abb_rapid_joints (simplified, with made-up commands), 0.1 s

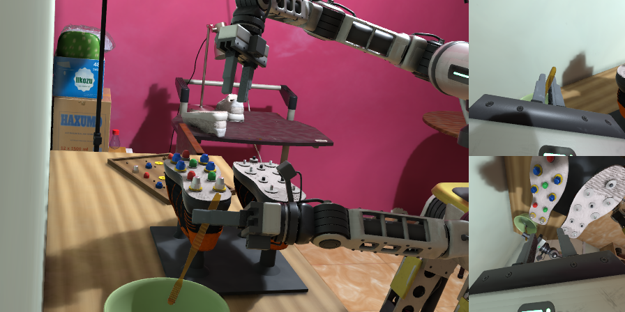R joints 104 16 -94 56 -66 72 -86, 605 -31 1136, 18 43 -88, -79 -47 -39, 40. L joints 34 19 -18 64 -113 7 -70, 716 250 985, 98 -19 -2, -18 -86 -48, 7. Torso joints 460. Base. Camera 920 1096 1350, -27 -92 -28, -96 24 12
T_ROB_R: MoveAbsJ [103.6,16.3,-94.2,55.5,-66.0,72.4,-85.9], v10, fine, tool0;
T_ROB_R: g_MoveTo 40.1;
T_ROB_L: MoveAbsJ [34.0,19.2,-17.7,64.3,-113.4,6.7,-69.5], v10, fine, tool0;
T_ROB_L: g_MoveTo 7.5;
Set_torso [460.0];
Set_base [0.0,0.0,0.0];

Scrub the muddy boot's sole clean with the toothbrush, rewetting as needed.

T_ROB_L: MoveAbsJ [38.8,25.2,-36.1,57.5,-104.7,-6.5,-62.5], v800, fine, tool0;
T_ROB_L: g_MoveTo 0.1;
Set_base [0.2,0.0,0.0];
